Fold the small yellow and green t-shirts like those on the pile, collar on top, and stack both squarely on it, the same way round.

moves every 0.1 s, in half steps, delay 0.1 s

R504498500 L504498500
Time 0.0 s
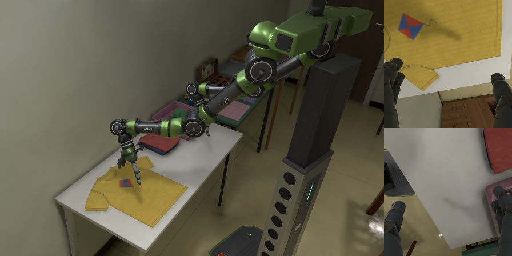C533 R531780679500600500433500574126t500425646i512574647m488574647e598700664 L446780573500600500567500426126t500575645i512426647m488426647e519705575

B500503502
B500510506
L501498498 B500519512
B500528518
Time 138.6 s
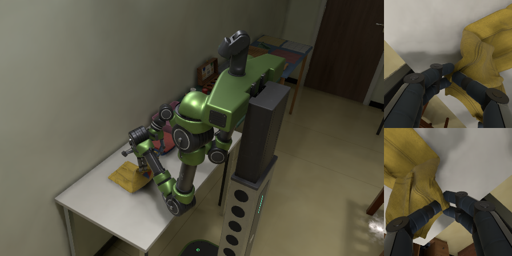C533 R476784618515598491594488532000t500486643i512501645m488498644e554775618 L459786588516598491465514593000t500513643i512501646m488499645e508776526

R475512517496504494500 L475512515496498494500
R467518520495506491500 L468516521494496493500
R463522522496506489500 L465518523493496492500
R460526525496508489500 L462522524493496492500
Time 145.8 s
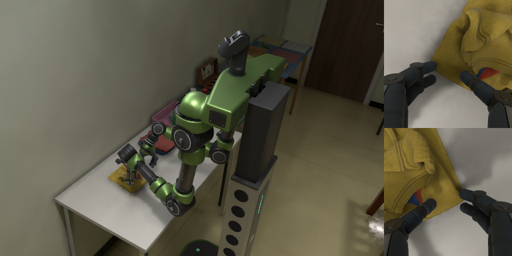C533 R462814627501600500579500561034t500474646i512525647m488525647e558775619 L446813598500600500515500599034t500526645i512475647m488475647e508776526

R503518488501494503500 L521518499500506500500
R498522490 L517522501
R487518500 L501520507
R478512510 L488514512500502500500
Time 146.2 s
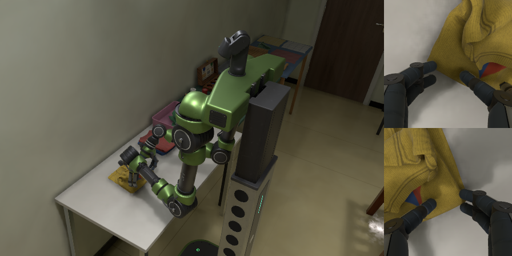C533 R462817625500600500577500563034t500474646i512525647m488525647e559776618 L449816598500600500517500598034t500526645i512475647m488475647e510776524

R470504517 L475508515
R469502519 L473504516
R469500519 L470500517
R469500519 L470498517
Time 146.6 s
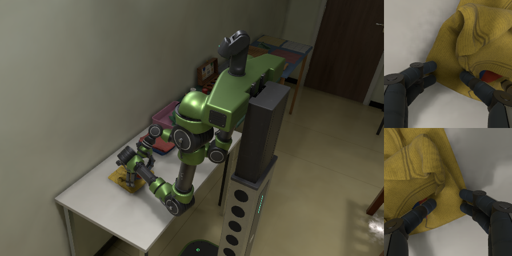C533 R457818628500600500577500564034t500474646i512525647m488525647e555775619 L445818600500600500518500598034t500526645i512475647m488475647e507776527

R468498521500500500500 L470498517
R468498521 L469498519
R468498521 L469498519
R469498519 L468498521
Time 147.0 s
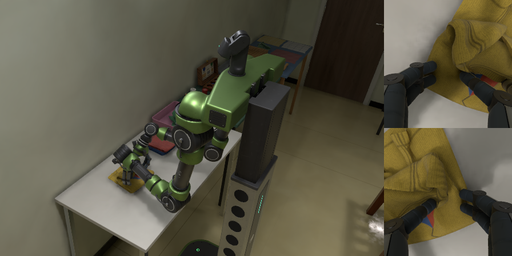C533 R451818631500600500577500564034t500474646i512525647m488525647e549774621 L440818603500600500518500598034t500526645i512475647m488475647e502775530

R467498518 L469498519
R469498519 L469498519
R469498519 L469498519
R469498519 L467498520
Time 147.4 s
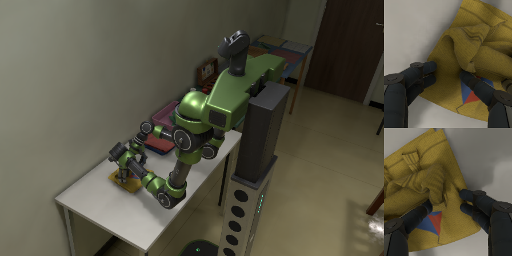C533 R446818634500600500577500563034t500474646i512525647m488525647e543772623 L434818607500600500518500598034t500526645i512475647m488475647e497774534

R469498519 L467498520
R471498520 L467498518
R471498520 L469498519
R472498518 L469498519
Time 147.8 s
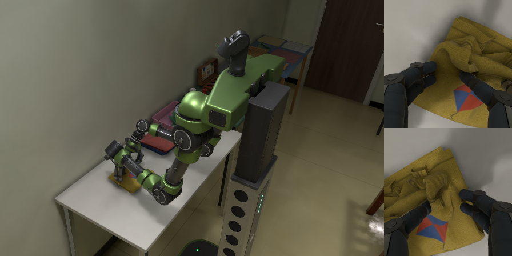C533 R440818638500600500577500563034t500474646i512525647m488525647e538770625 L428818610500600500518500598034t500526645i512475647m488475647e492772538

R472498518 L468498521
R473498516 L469498519
R475498515 L472498518
R478498514 L475498515
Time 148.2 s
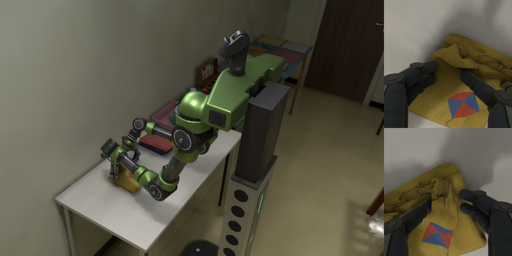C533 R435818641500600500577500564034t500474646i512525647m488525647e533768627 L423818613500600500518500598034t500526645i512475647m488475647e487770542

R483498512 L479498512
R489498508 L485498508
hold
R499498502 L497498501
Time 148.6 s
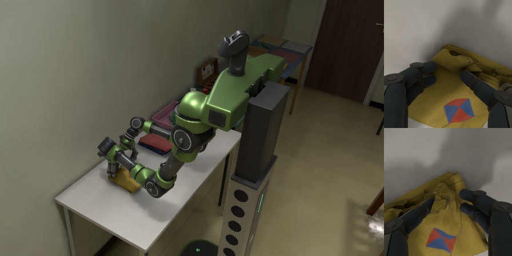C533 R432818643500600500577500564034t500474646i512525647m488525647e529766628 L419818616500600500518500598034t500526645i512475647m488475647e484768544

hold
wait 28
R499500502 L499500502
R496500505 L496500503502498501500
R491500509501502503500 L491500505501496503500
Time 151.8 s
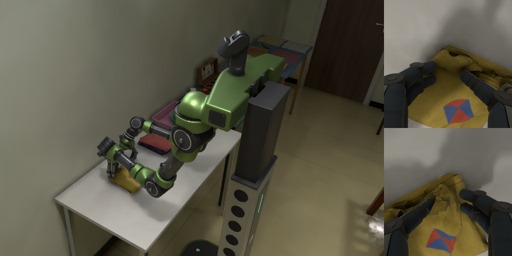C533 R432818643500600500577500564034t500474646i512525647m488525647e529766628 L419818616500600500518500598034t500526645i512475647m488475647e483768545

R490500513502504505500 L487500505503496504500
R486502516504506506500 L483502508505494504500
R485502517504506506500 L480502510504494506500
R483502518504508506500 L479502512506492507500
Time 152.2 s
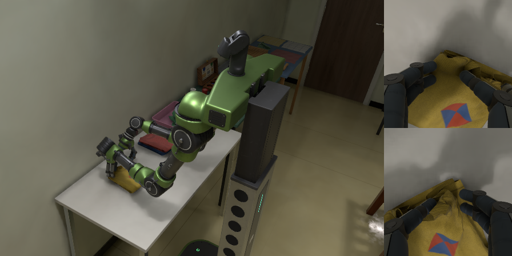C533 R430818645498600501578501562034t500474646i512525647m488525647e528765629 L417818617499600501516499599034t500526645i512475647m488475647e483768545

R480502519503508508500 L477502511506492507500
R481502518503508508500 L477502511506492507500
R481502518503508508500 L476502513506492507500
R482502516505508509500 L476502513505492509500
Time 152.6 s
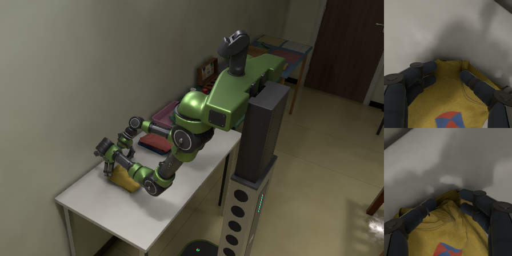C533 R427819648494600503581503559034t500474646i512525647m488525647e527765630 L412819619495600504511497599034t500526645i512475647m488475647e482767546

R482502516505508509500 L477502511505492509500
R482502514505508509500 L477502511505490509500
R482502514505508509500 L477502511506490507500
R483502512503508508500 L479500512506492507500
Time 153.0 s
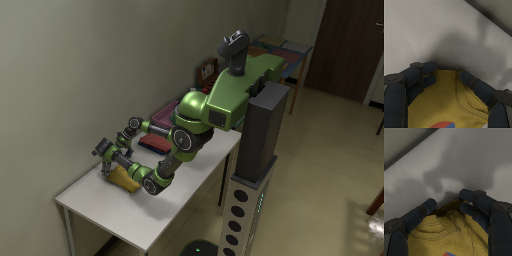C533 R423820651490599506583506555034t500474646i512525647m488525647e526764630 L408820621490599506507495600034t500526645i512475647m488475647e481766547

R486502511503508508500 L480500510506494507500
R489500508502506505500 L485500508505494504500
R493500506503506504500 L489500506503496504500
hold
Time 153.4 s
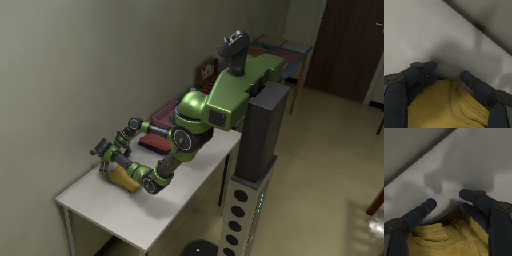C533 R420820653486599508586508551034t500474646i512525647m488525647e526764630 L404820623486599508503492600034t500526645i512475647m488475647e480766547

hold
hold
hold
hold
R502490501 L502490496
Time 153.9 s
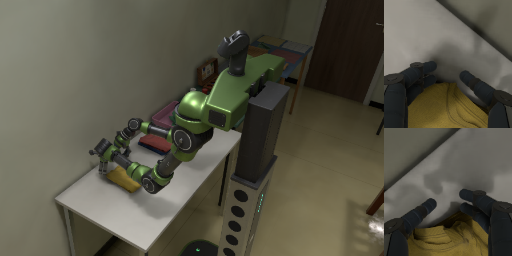C533 R420820654485599509586508550034t500474646i512525647m488525647e525764630 L403820624485599509502491600034t500526645i512475647m488475647e479766548

R505478503 L501480494
R508464506499500502500 L498464490
R514452509 L495452487500498500500
R522442515 L492444479
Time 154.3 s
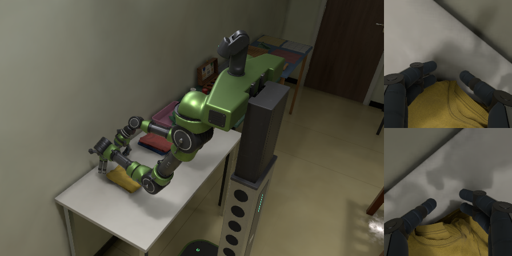C533 R420816654485598509586509550034t500474646i512525647m488525647e526764630 L403817623485599509502491600034t500526645i512475647m488475647e480766547

R535440521 L490444469
R550446521499500497500 L493452457
R561454520 L498460448498500499500
R570464515497500496500 L507470442497500496500
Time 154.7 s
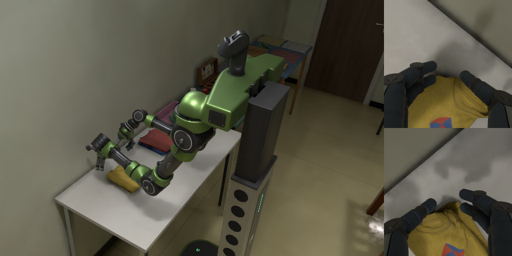C533 R426807657485598508586509550034t500474646i512525647m488525647e529766631 L401808617485599509501491600034t500526645i512475647m488475647e479766545

R575472510498500495500 L513476438
R577478505496500494500 L519482436496500494500
R578480503496500494500 L523486436496500494500
R580484500496500494500 L526488435494500493500
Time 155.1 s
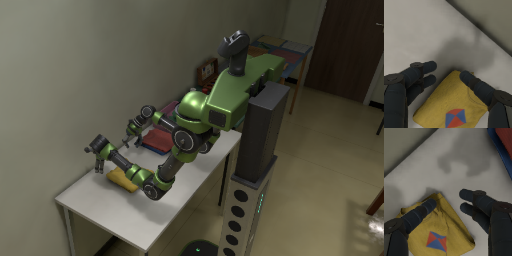C533 R438803659487599507586508550034t500474646i512525647m488525647e537769630 L403804607488599508501492600034t500526645i512475647m488475647e482768541

R582488499497500492500 L530490437496500494500
R583490497497500492500 L530492435496500494500
R581490496495500491500 L532494436494500493500
R579492495495500491500 L532494436495500491500
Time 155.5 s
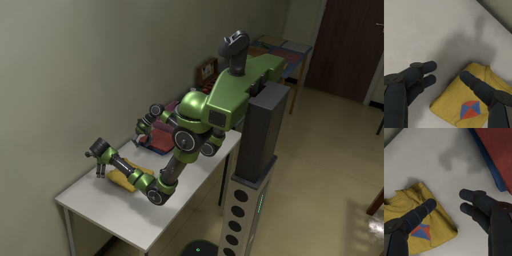C533 R452801659491599505587505550034t500474646i512525647m488525647e545772628 L408803596491599505501495600034t500526645i512475647m488475647e486771536

R580494493495500491500 L533496438495500491500
R580496493497500492500 L534496436495500491500
R580496493496500494500 L533496438494500493500
R576496493496500494500 L531498442496500494500
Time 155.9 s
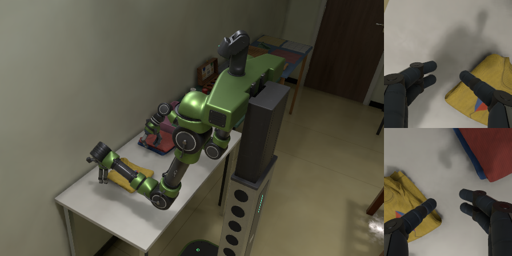C533 R465800658495600502587503549034t500474646i512525647m488525647e553774626 L414802586496600503500497600034t500526645i512475647m488475647e490773532

R567498494496500494500 L528498449496500494500
R554498494496500494500 L524500458
R539500496 L518498471497500496500
R523500498 L511500481
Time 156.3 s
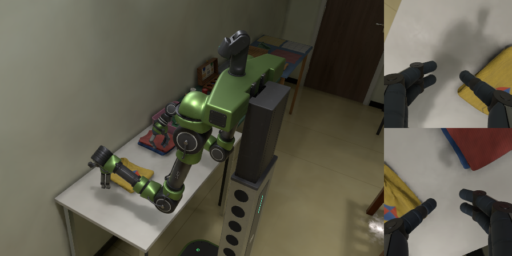C533 R476799657498600500587501549034t500474646i512525647m488525647e559776622 L418802577499600501500499600034t500526645i512475647m488475647e494774529

hold
hold
hold
R493498497500498500500t500505500i500495500m500495500 L503498508t500496500i500505500m500505500
R483498494 L504498515500502500500t500495500i500506500m500506500
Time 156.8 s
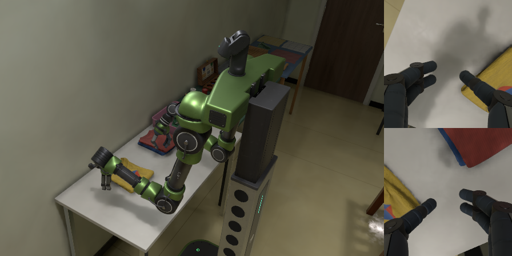C533 R478800657499600500587501549034t500474646i512525647m488525647e561776622 L419802576500600501500499600034t500526645i512475647m488475647e495774528

R467500489500496500500t500506500i500495500m500494500 L505500527500504500500t500495500i500506500m500506500
R454502485501496498500t500506500i500494500m500494500 L505502536498504499500t500495500i500506500m500506500
R440504481501494498500t500502500i500499500m500499500 L508504545498506499500t500495500
R432504480500494500500t500506498i500495499m500495499 L509504553500506500500t500495498i500505498m500505498
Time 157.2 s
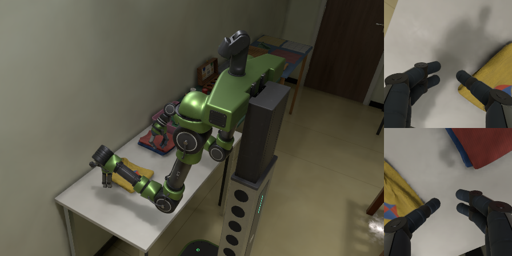C533 R473800656500600500586500551021t500481646i512519647m488519647e558775623 L419802579500600500502500600021t500520645i512482647m488482647e494774529

R427508477500492500500t500502500i500497500m500498500 L509508557500508500500t500498500i500501500m500501500
R427510477500492500500t500504499i500496499m500496499 L508510559500508500500
R428512475500492500500t500507497i500494498m500494498 L509514557500508500500
R428516475500492500500t500499500i500501500m500500501 L509518557500508500500
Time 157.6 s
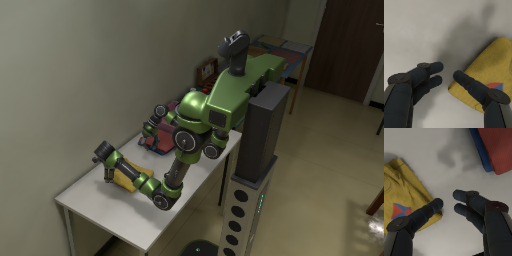C533 R461801652501600500584499555013t500485645i512515646m488516646e549773626 L420804589500600499506501600015t500517645i512484647m488484647e492773532

R429522472499492502500i500502501m500502501 L510522555500508500500
R431526472499492502500 L511526556502508501500
R435532470499492502500t500498501m500501500 L512530554502508501500
R439536469500492500500 L511536552502508501500
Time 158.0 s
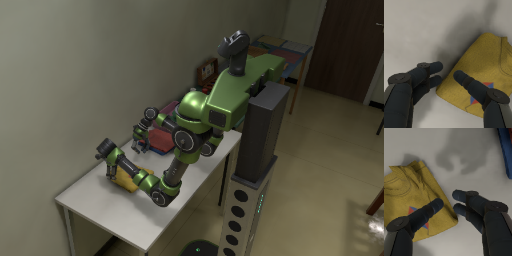C533 R449805648501600500581499558013t500484645i512515646m488515647e541771627 L422807598500600499511501599015t500517645i512484647m488484647e490772536

R449546472500492500500 L512542545500508500500
R457554473501492503500 L511550538500508500500
R470558479501494503500 L511552529
R480556482 L509548519502506501500
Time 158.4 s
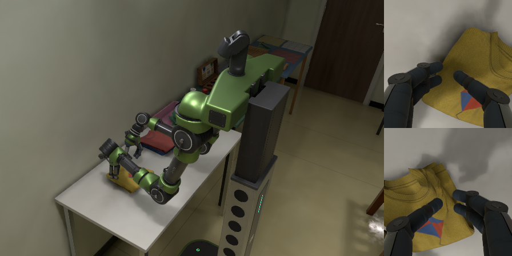C533 R439812643501600500578499562014t500483645i512515647m488515647e534768627 L423815606500600499515501599015t500517645i512484647m488484647e489771539

R488548488500498500500 L507538512
R493536490500498500500 L506530507
L503518504
R499508497
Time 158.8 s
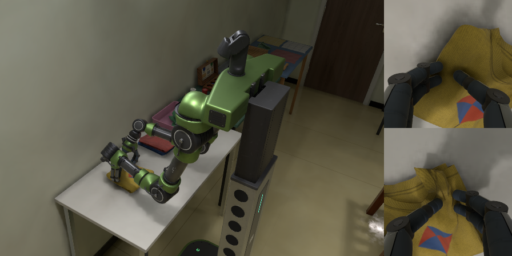C533 R436821641501600500577499564014t500483645i512515647m488515647e532768627 L424822609500600500518500598015t500517645i512484647m488484647e490771539

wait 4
R503500499
L503500499m500501499
R503502499
hold
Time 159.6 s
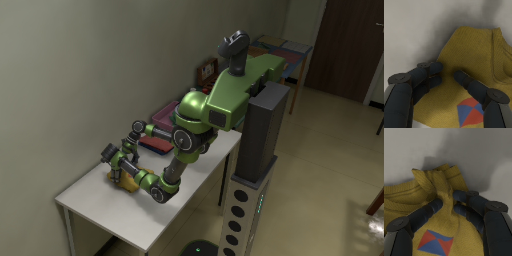C533 R436822640501600500577499564014t500484645i512515647m488515647e532768627 L424823610500600500518500598015t500517645i512484647m488484647e489771539

R503502499
R503502499
hold
hold
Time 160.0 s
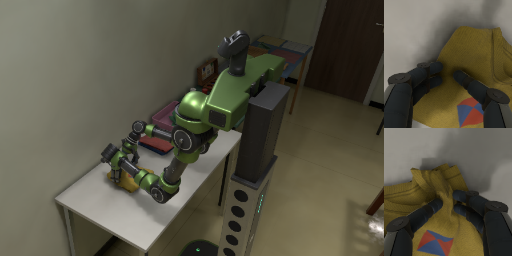C533 R436823640501600500577499564014t500484645i512515647m488515647e532768627 L424823610500600500518500598015t500517645i512484647m488485646e490771539

Lm500500501
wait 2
R500500500 L502502501
hold
L500500500
hold
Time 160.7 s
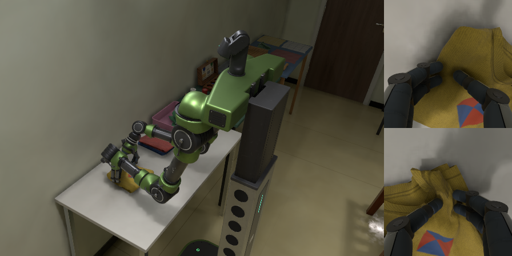C533 R436823640501600500577499564014t500484645i512515647m488515647e532768627 L424823610500600500518500598015t500516645i512484647m488485647e490771539

R503500499 L501500498
Rt500499500
L503500499
Lt500501501
Rm500501500 Lm500500499
Rt500500501
Lt500501500
Lm500499500
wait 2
Rt500499500
R500502500
hold
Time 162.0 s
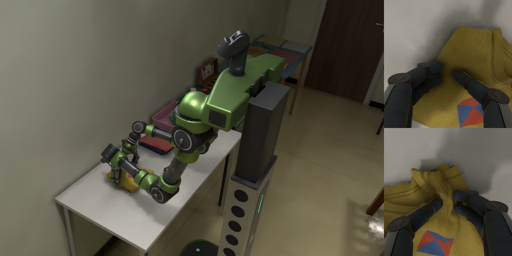C533 R436823640501600500577499564014t500483646i512515647m488516646e532768627 L424823610500600500518500598015t500517646i512484647m488484646e490771539

R502500501 Lm500500501
Rt500499500 L500502500
R503500499
hold
L503500499
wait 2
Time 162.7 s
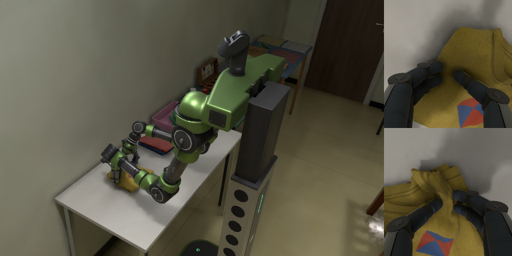C533 R436823640501600500577499564015t500483645i512515647m488516646e532768627 L424823610500600500518500598015t500517645i512484647m488484647e489771539

hold
R502500501
R501500503
R499498506
R499498511
R500500515
R499500517499500502500m500500501
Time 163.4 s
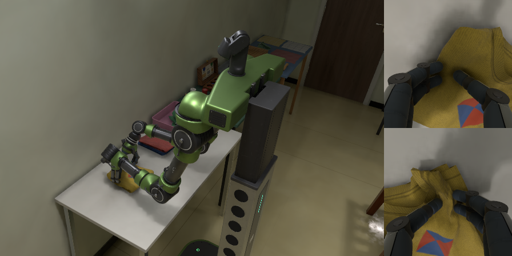C533 R436823641501600500577499564015t500483646i512515647m488516646e532768627 L424823610500600500518500598015t500517645i512484647m488484647e490771539

R498500519 Lm500500499
R500500520
R500500520 Lt500501500
R498500519
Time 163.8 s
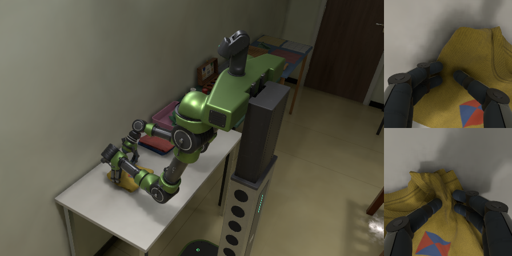C533 R435823644500600500577500564015t500483646i512515647m488516647e531767629 L424823610500600500518500598015t500517646i512484647m488485646e490771539

R498500519t500501500m500500499
R499500517 Lm500499501
R500500515
R501500512
